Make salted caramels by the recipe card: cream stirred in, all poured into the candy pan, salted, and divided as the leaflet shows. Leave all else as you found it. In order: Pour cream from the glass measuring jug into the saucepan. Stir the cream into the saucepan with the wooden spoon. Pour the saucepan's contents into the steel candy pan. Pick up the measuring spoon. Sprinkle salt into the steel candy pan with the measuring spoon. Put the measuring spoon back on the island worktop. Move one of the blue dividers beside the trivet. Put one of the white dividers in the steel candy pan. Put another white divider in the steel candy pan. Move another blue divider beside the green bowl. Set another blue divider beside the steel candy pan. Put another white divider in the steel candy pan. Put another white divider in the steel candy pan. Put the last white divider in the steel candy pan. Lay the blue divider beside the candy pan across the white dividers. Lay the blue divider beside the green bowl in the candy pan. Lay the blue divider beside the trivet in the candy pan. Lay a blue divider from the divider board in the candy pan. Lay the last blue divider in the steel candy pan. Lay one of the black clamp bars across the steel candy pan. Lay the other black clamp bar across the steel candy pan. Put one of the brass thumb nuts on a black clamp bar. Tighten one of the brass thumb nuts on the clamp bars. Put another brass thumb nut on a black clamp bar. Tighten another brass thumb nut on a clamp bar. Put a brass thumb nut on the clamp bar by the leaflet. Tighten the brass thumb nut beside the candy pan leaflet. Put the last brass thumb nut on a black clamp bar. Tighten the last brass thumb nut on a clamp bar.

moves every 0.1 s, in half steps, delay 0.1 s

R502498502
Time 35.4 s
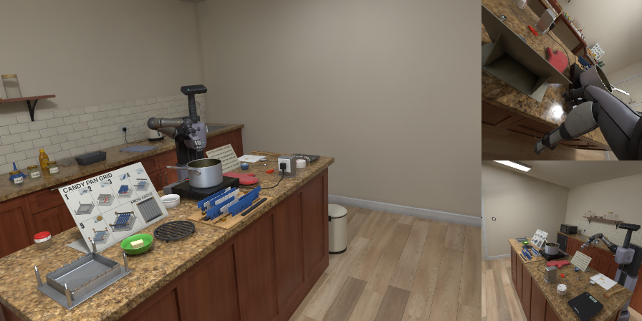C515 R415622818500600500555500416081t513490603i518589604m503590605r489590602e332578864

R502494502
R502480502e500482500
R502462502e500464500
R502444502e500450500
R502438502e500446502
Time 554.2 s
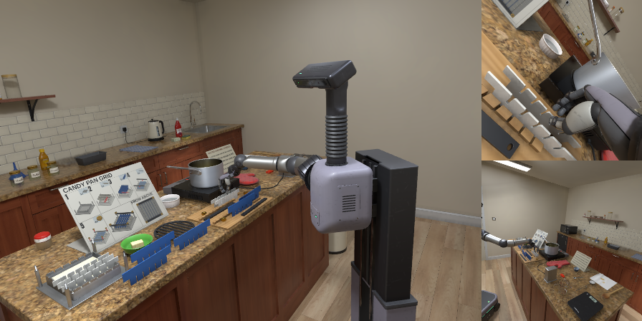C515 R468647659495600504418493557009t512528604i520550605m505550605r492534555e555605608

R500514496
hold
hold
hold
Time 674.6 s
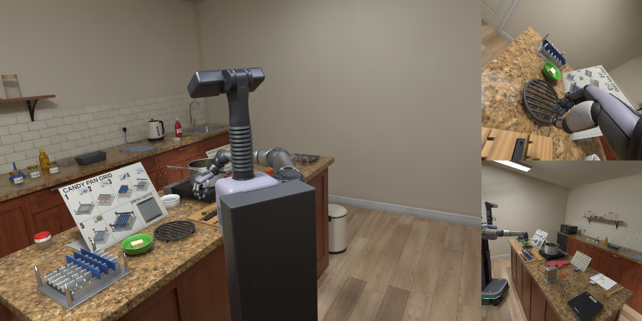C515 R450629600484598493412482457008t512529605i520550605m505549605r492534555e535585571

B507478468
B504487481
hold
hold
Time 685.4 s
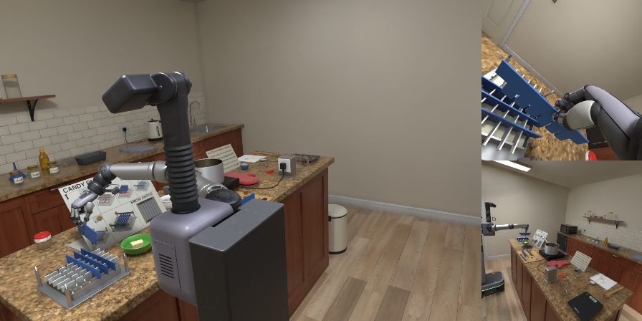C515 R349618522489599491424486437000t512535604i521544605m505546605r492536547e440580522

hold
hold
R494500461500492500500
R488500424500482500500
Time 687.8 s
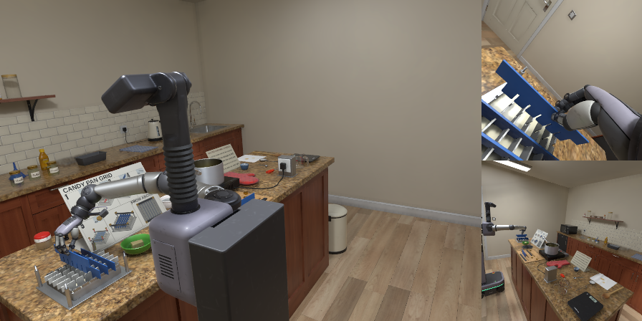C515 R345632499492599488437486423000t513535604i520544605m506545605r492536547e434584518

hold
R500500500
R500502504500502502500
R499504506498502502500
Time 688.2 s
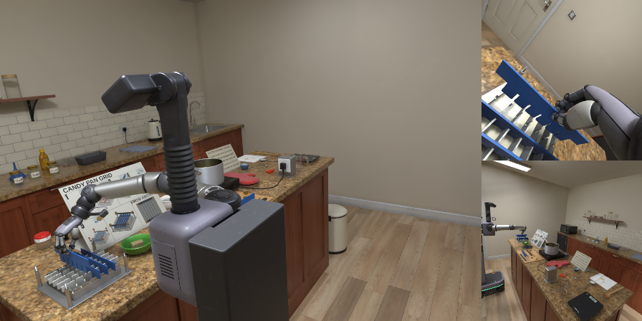C515 R345632499492599488437486423000t513535604i520544605m506545605r492536547e434585518

R499504506498502504500
R500506502
R500508500
R500510498
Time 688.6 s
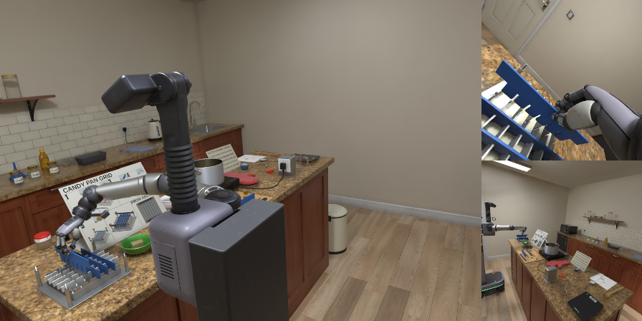C515 R344633500490599487437484424000t513535604i520544605m506545605r492536547e434586518

R500512498i496486493
R500512496
R502510496
R502510498
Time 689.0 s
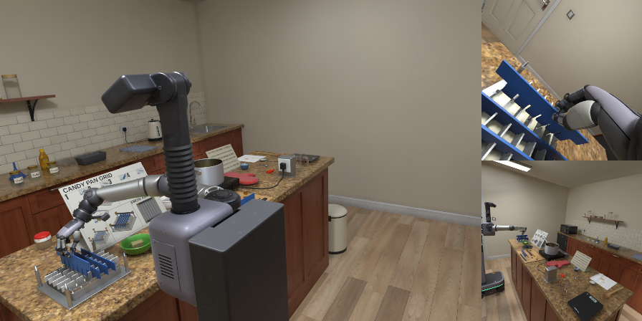C515 R344636500490599487437484424000t513535604i520544605m506545605r492536547e434587518

R502510498
R500512498
R500512496
R500512498
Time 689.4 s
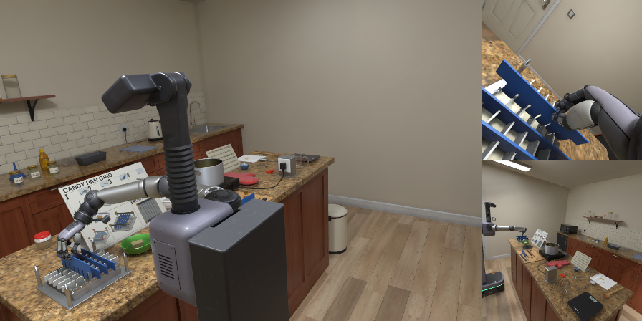C515 R344638500490599487437484424000t513535604i520544605m506545605r492536547e434588518

R500510498
hold
hold
hold
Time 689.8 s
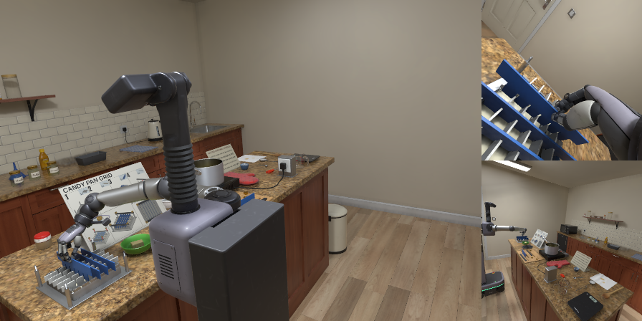C515 R344640500490599487437484424000t513535604i520544605m506545605r492536547e433589518

R502498496
hold
hold
hold
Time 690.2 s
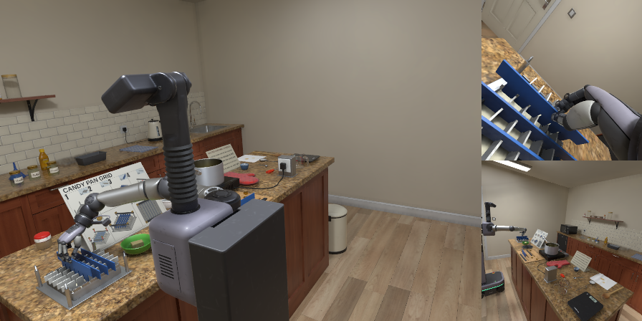C515 R344640500490599487437484424000t513535604i520544605m506545605r492536547e434589518

R500498498
hold
Rt505528484m498484489
hold
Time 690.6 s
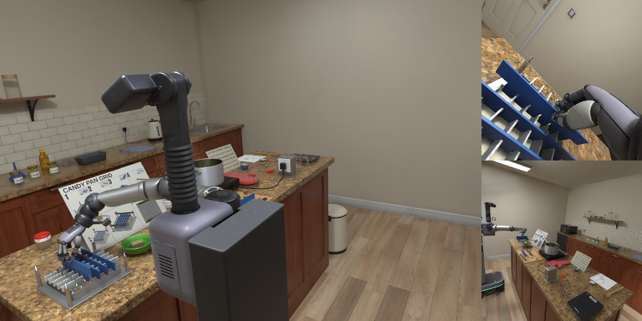C515 R344641500490599487437484424000t513535604i520544605m506545605r492536547e434589518

hold
R500500496m499485490
R500502496500498498500
R498504496498498496500
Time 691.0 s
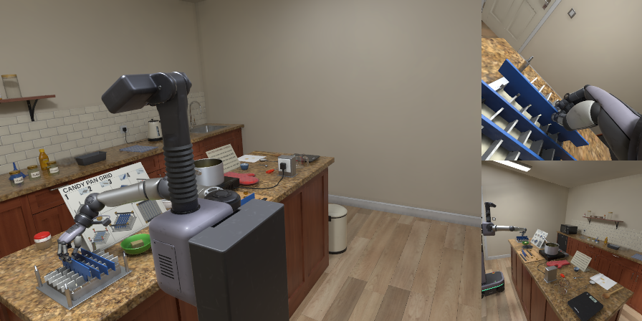C515 R344641500490599487437484424000t513535604i520544605m505545604r492536547e434589518

R498504498495500493500
R498504498
R500506500
R500508498
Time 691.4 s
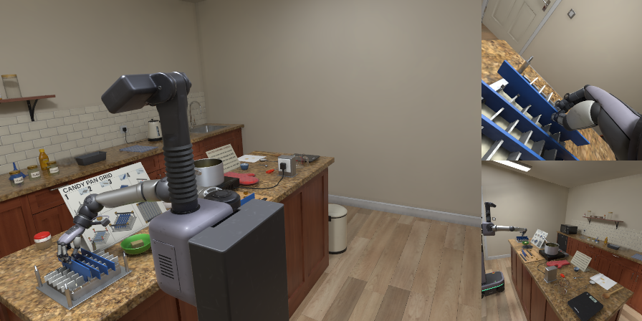C515 R344642500493599485436484424000t513535604i520544605m506545604r492536547e432590516

R500508498
R500508496502500500500
R502506496504500502500
R504506496
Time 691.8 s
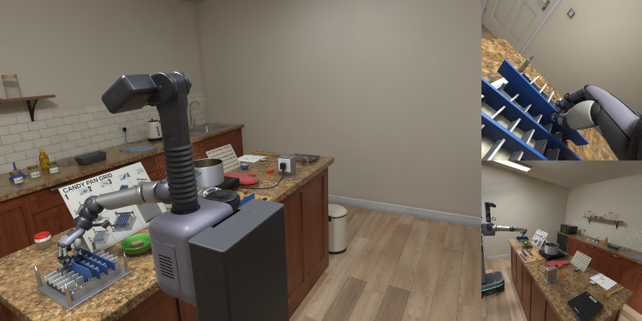C515 R344643500494599485436484425000t513535604i520544605m506545604r492536547e431591516

R504504496504500504500
R502506496e506510505
R502508496
R502510498
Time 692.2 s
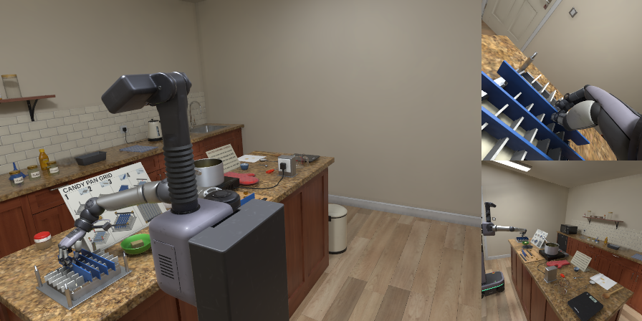C515 R344645500492599487437484424000t513535604i520544605m506545604r492536547e432592517

R500508498
R500510498
R500508498
R502506498
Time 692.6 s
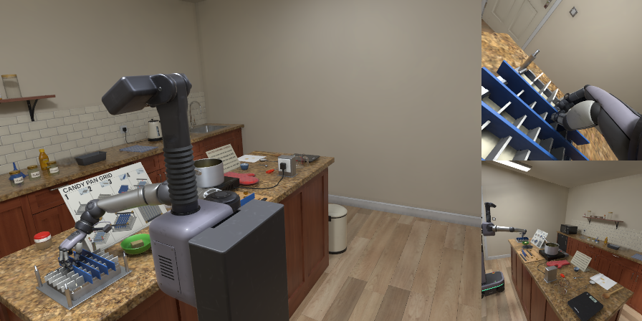C515 R344647500491599487437484424000t513535604i520544605m506545604r492536547e432594517

hold
hold
hold
R500500498
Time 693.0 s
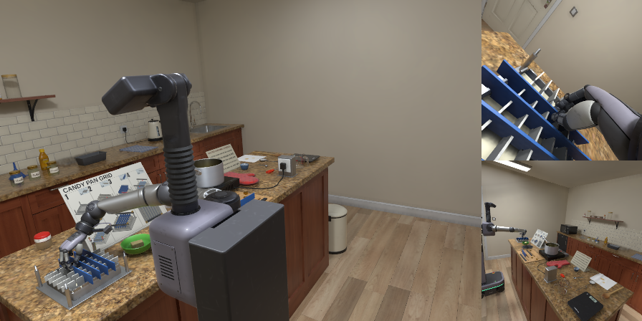C515 R344648500491599487437484424000t513535604i520544605m506545604r492536547e432594517

hold
hold
hold
hold
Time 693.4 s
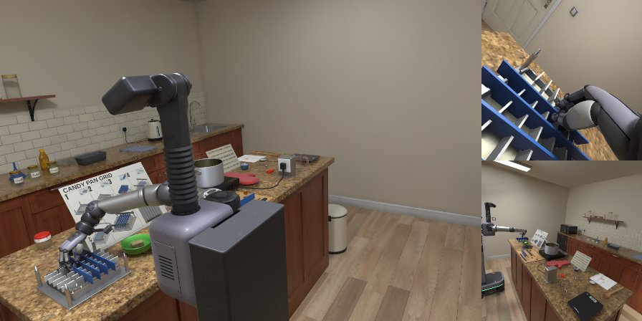C515 R344648500491599487437484424000t513535604i520544605m506545604r492536547e432594517

hold
Rt503519491i498491496m499490494
Rt501505498i499498499m500497499
Rt500499500i500501500m500501500
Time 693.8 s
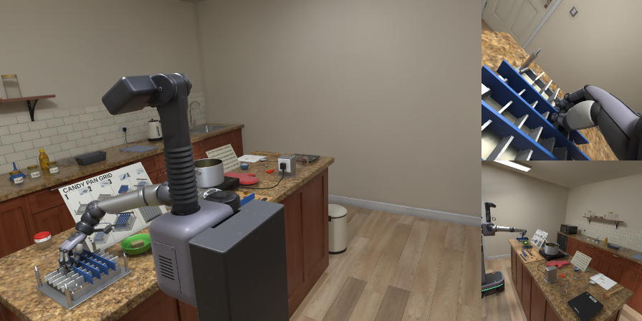C515 R344648500491599487437484424000t513535604i521544605m506545604r492536547e432594517

Rt500498500i500502500m499502500
Rt500498500i500503500m500503500
Rm500502500
Rt500499500m499501500
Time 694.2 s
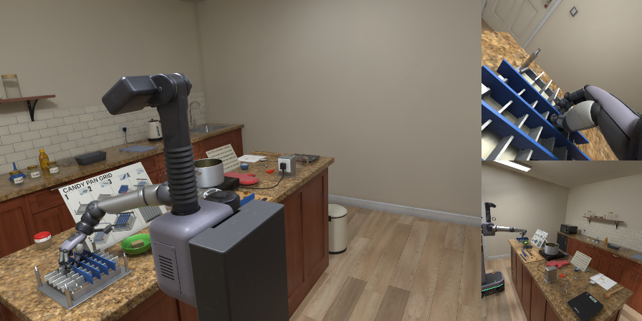C515 R344648500491599487437485424003t513532604i521547605m506548605r492536547e432594517

Rt500498500r500499503
Ri499501500r500499504
Rt500498500r500499505
R500496498r500499504
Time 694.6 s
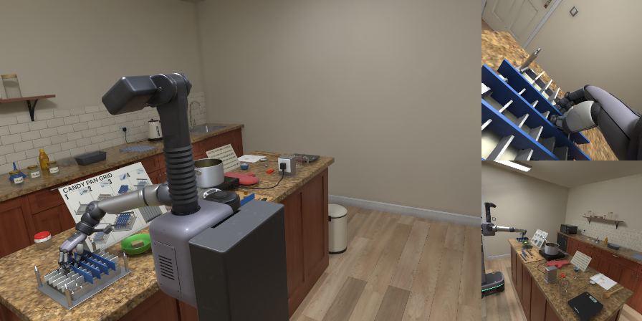C515 R344648500491599487437484424006t513531604i520548605m506549605r492535550e432594517

R500486498i500501500r500499503
R500472498
R502448496r500500501
R502426496r500500501
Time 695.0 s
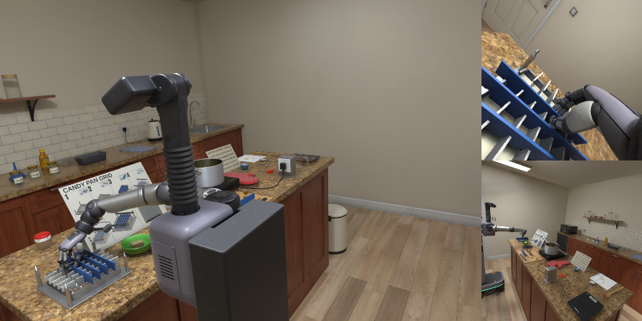C515 R344646500491599487437484424007t513529604i520549605m505549605r492534554e433593517

R502410496m500501500r500500501
R500414496m500501501
R500442498
hold
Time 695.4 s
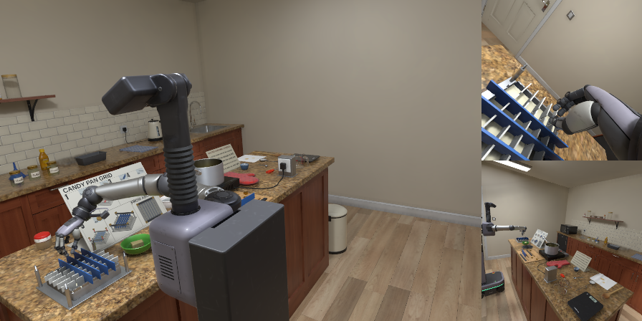C515 R344632500491599487437484424008t513529604i520550605m505550605r492534555e434585518

hold
hold
hold
hold
